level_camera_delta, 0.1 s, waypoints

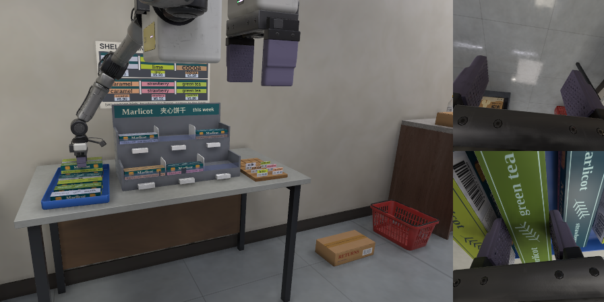R -674 448 1411, 0 100 0, 35 0 -94, 50. L 40 5 421, 0 100 0, -38 0 92, 94. Base. Camera 529, 1 25 97, 100 -3 0

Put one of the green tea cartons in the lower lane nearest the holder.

R500500500500500500490 L500501500 B500500500
